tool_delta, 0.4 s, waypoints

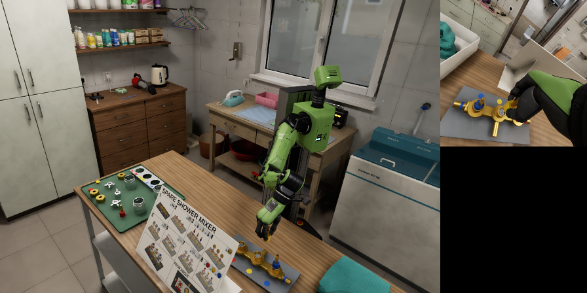R 204 786 789, 0 100 0, -83 0 -56, 16, tips 15 30 124, 24 60 125, 6 62 125, -10 43 55. Base. Camera 1775, 2 47 88, 100 -3 0

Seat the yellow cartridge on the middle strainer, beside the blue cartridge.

R484519500500500507485t502515496i498494498m500492497r500500500 B500500500
